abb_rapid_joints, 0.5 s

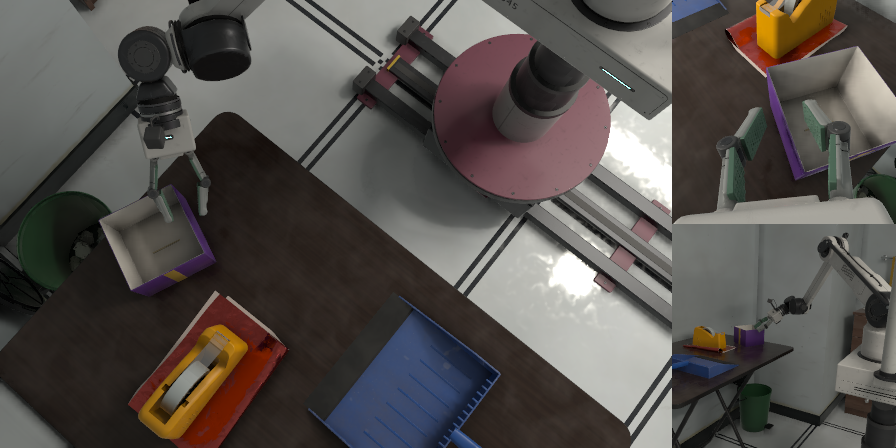R joints 37 61 137 55 86 -98, 784 -307 873, 55 62 -57, 81 -57 15, 42. Torso joints 323. Camera 805 35 1877, -16 -14 -98, -64 77 -1
MoveAbsJ [36.7,60.7,137.1,55.3,86.0,-98.1], vmax, fine, tool0;
g_MoveTo 41.7;
Set_torso [322.7];

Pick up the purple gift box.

MoveAbsJ [35.7,63.2,139.5,55.2,85.3,-97.5], vmax, fine, tool0;
